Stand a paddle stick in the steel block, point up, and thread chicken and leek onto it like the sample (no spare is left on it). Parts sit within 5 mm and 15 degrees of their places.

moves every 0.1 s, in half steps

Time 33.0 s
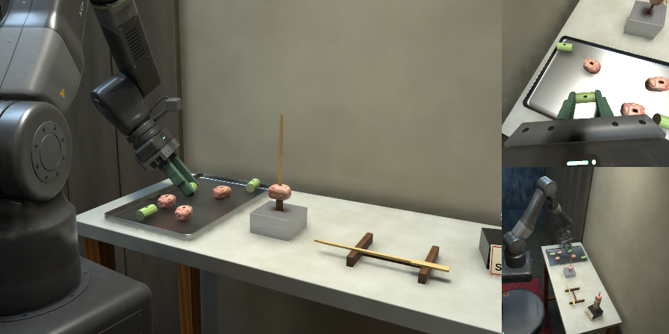C517 R474583487563578495493500400035e440452453

R501502499500500500497
hold
R500502500500500500497
hold
R499502499500500500497
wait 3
R504470496510492499500
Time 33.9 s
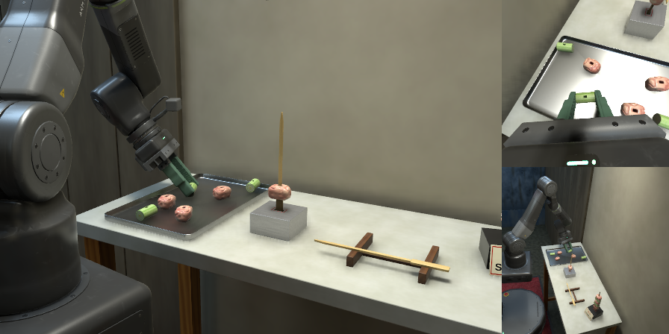C517 R474583487563578496494500400034e440452453

R507440493517482497500
R511436483518474496500
R514454475514468497500
R518462465513466499500
R521464459513466499500
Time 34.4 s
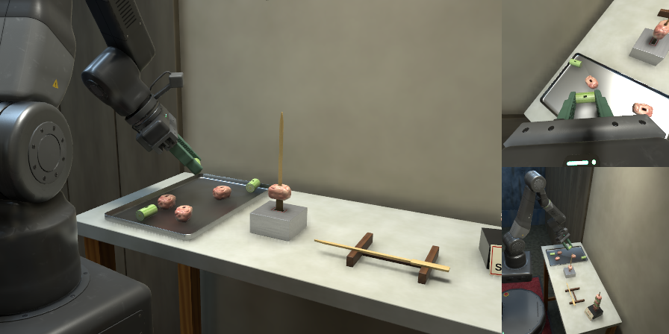C517 R478568480561575524520515403034e439440431

R521464453513466499500
R521462451514466497500
R524458445513466496500
R528454441511466494500
R533450434511468492500
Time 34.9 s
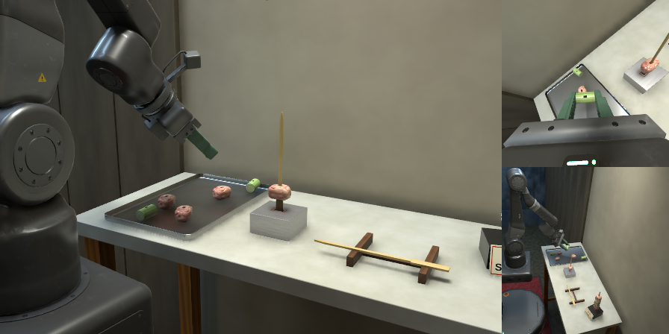C517 R485556466551569551550524417034e436433402

R534448429510468490500
R540452432506470489500
R545456435499474487500
R553458439490476487500
R560456441483476489500
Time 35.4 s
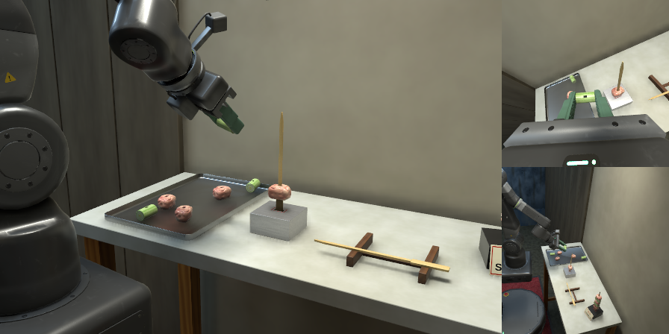C517 R496541448543565563573517433034e419433381

R564460448477474491500
R561466456475476494500
R552474465475478497500
R543480475479482499500
R531486483484486499500
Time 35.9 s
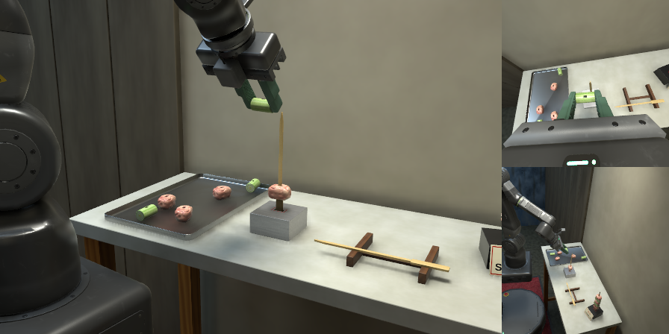C517 R509533438533576557585502448034e418433384

R520492489489492500500
R511496494494496500500
hold
hold
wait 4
R500502503
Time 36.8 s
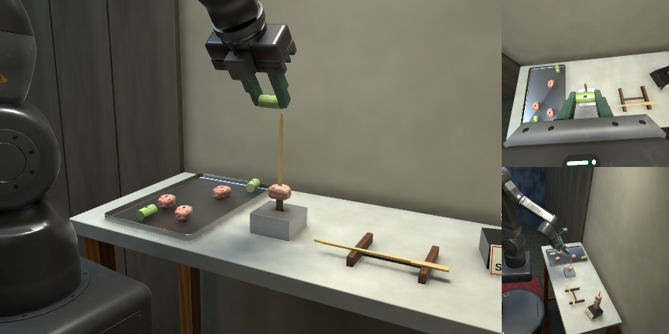C517 R511532437531577555587500450034e419433385

hold
hold
hold
R514504523
R525506543
R524514541
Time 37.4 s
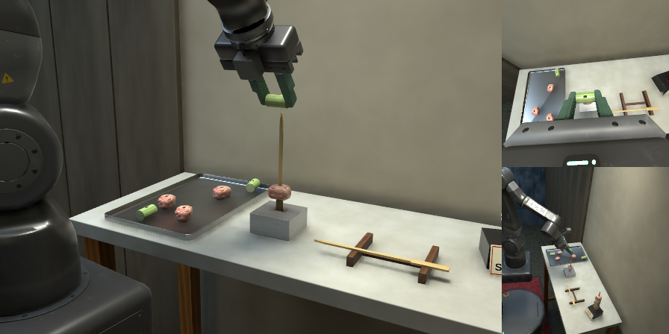C517 R514532442531578555587500450034e424432387

R514518525
R506522511
R501528501
R499548499
R499572499
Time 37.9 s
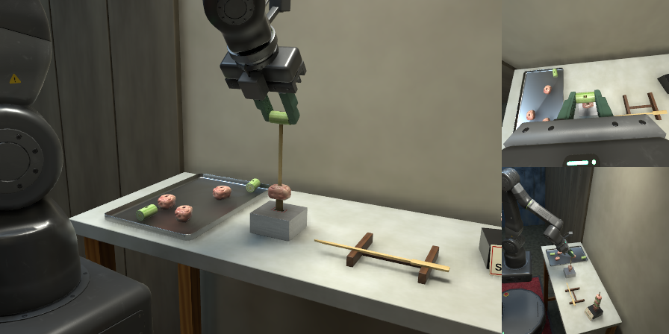C517 R516541445531577555587500450034e431432391

R501584499
R500584497
R499582499
R497580497
R500560497
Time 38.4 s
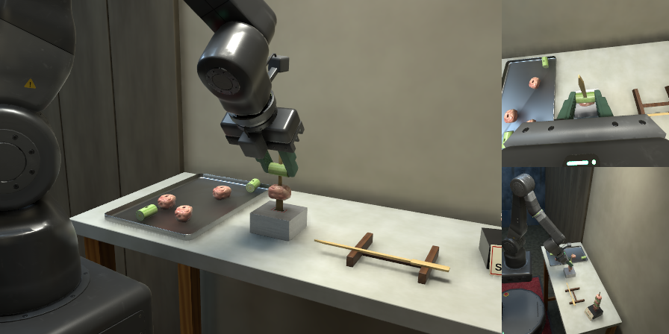C517 R516561445531578555587500450034e451435400

R500534497
R499514499
hold
hold
R499504501500500500520
hold
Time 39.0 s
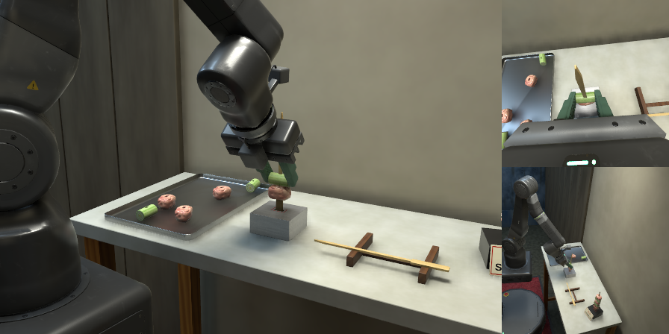C517 R516565445531578555587500450034e456436402

hold
R499502499
hold
hold
R500504500
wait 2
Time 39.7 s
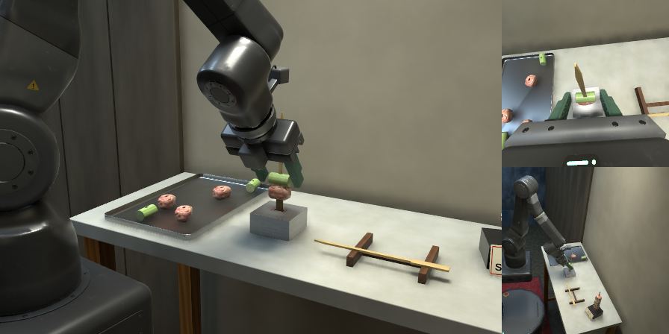C517 R516565445531578555587500450054e456436402

R480488469500508497500
R458474443501518496497
R431482462503520497500
R418504503501518501500
R416520541499510504500
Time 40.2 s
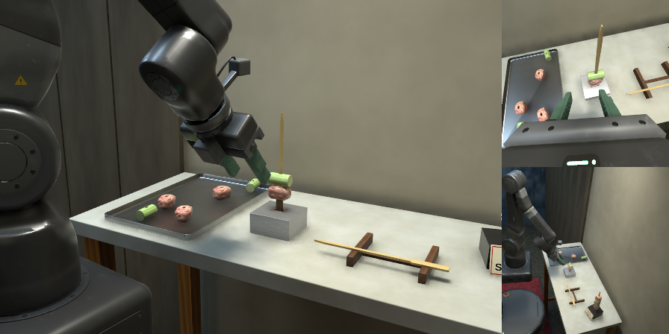C517 R503561439539576551579500439051e440433395

R428528566499502504500
R447534583499500504500
R464536592499502504496
R476534598499504501500
R478532598500506500500
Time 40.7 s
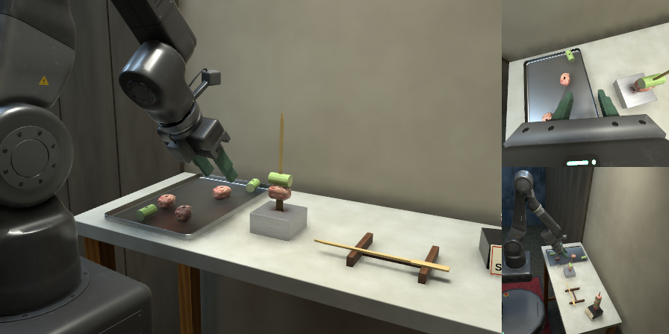C517 R489568463540578548577500436047e444434407

R480530585500508500500
R483526571501510499500
R489520551501508499500
R491514534501504499500
R499508516
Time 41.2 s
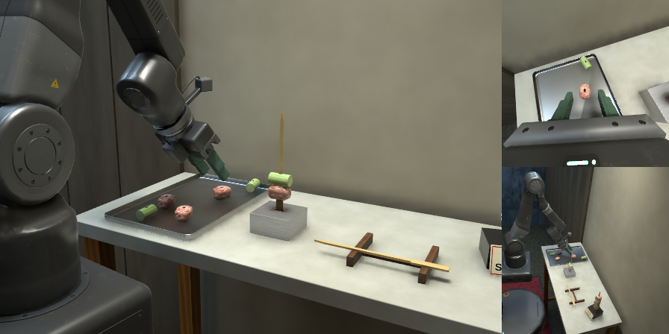C517 R486572478544578545572500431047e446438423

hold
hold
R499506499
hold
hold
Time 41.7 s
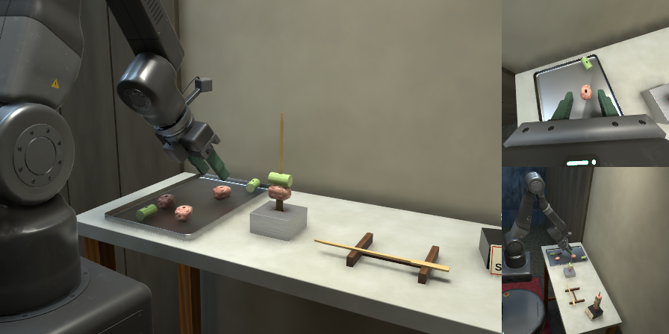C517 R486572478543578546573500431047e446439424

R500506497500502500500
hold
R507518504500504500497
R518542518500508500500
R523556523500508500500
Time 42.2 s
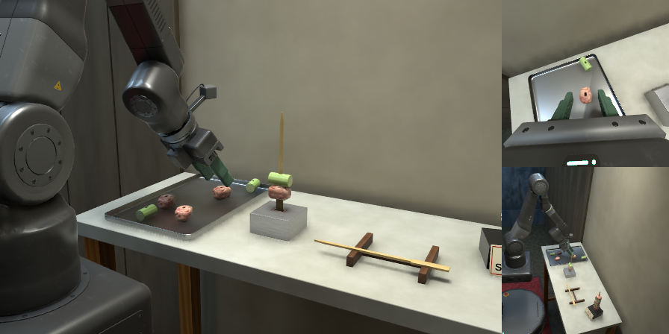C517 R488577481545578543570500428047e448441430

R514554511500506500500
R504538501501502499497
hold
R499506499500500500497
hold
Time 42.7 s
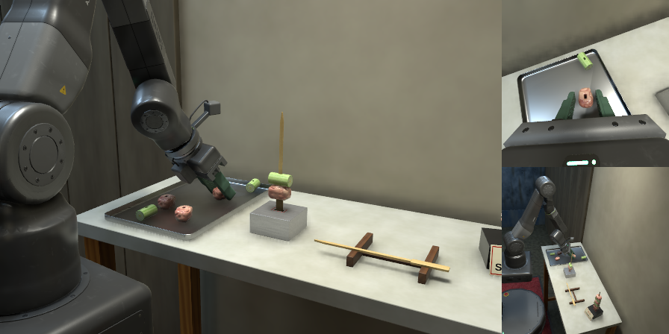C517 R489583482546578543569500427038e450447441

R501504499500502500497
hold
R500504497500500500497
hold
R500504497500500500497
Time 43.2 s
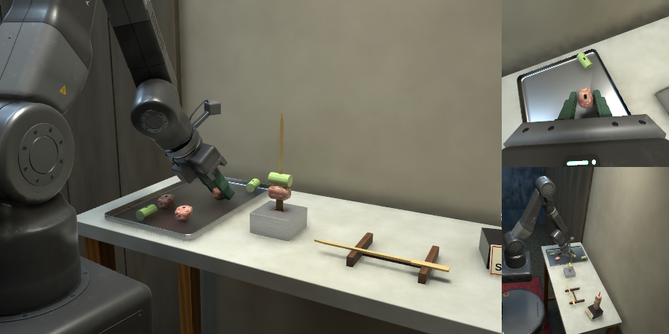C517 R490583482546578543568500427029e450447441

hold
R500504497501500499497
hold
R499504499500500500497
hold
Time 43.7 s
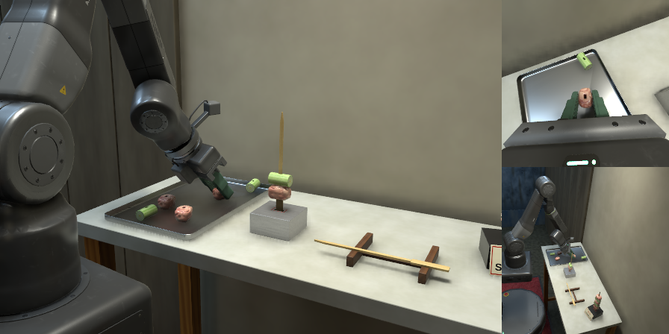C517 R490583482546578543568500427025e449447441

R500504500500500500497
R500504497
R500504497
R500504497500500500497
hold
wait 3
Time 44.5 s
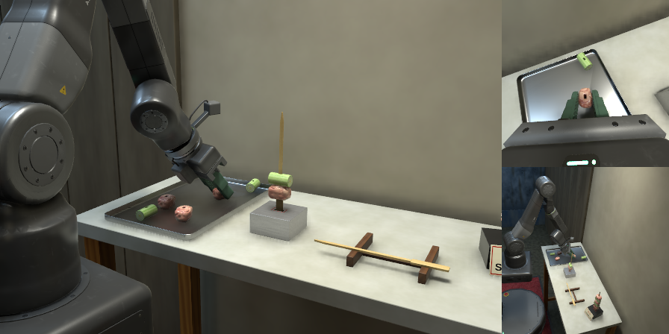C517 R490583482546578543568500427025e450447441

R499506496
R500506494
hold
R500506497
hold
R500502497
